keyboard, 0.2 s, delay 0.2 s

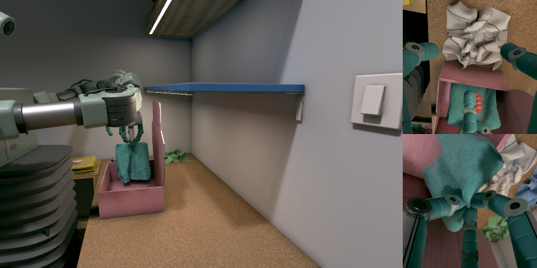R -280 214 998, -6 96 26, -26 -27 93, 2, tips 0 -12 145, 8 3 143, -6 4 143. L -365 196 1138, 0 100 0, 53 0 85, 81, tips 0 48 147, 42 -25 147, -41 -24 146. Base. Camera 385, 0 17 99, 100 -1 0

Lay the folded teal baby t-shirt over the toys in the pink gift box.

R> d3 f9 s9 i2 z9
